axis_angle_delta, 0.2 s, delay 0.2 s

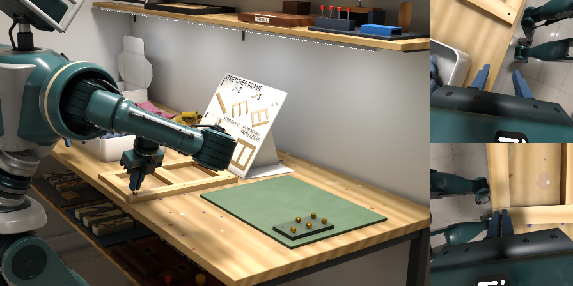R 289 -76 845, 1 42 -91, 100 -4 -1, 6. L 322 293 889, 0 -42 -91, -100 -1 0, 50. Base. Camera -669 -1429 1445, 66 70 -28, 73 -68 1

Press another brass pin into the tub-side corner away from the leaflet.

right position: -0.1 0.1 0.2; rotation: -0.99 -0.10 0.13 0.1; gripper: 0.8
left position: 0.0 0.0 0.1
